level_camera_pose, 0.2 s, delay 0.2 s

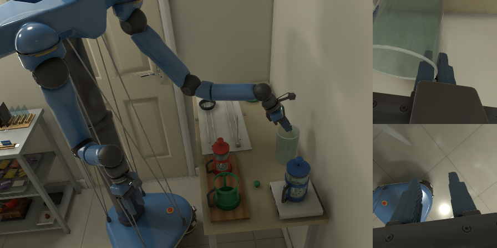R -293 920 687, 19 96 -22, -48 -10 -87, 39. L 335 953 1073, 51 85 -8, 15 0 99, 9. Base. Camera 1136, -8 63 77, 99 12 0
R427730422519596478452490413039 L584738518551585492515500599009 B500500500

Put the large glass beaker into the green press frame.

L581736516551585492517500599000
